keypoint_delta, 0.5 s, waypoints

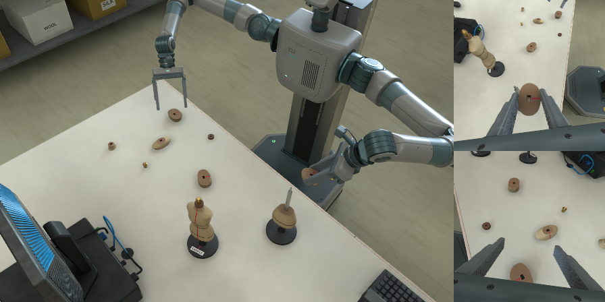R -234 1195 1239, 9 78 -62, -99 0 -14, 108. L 265 984 717, -50 83 24, 44 0 90, 45. Base. Camera 2048, 0 77 64, 100 0 0

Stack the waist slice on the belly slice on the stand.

R500500500500500500500500500 L444510486494500487506500510 B500500500
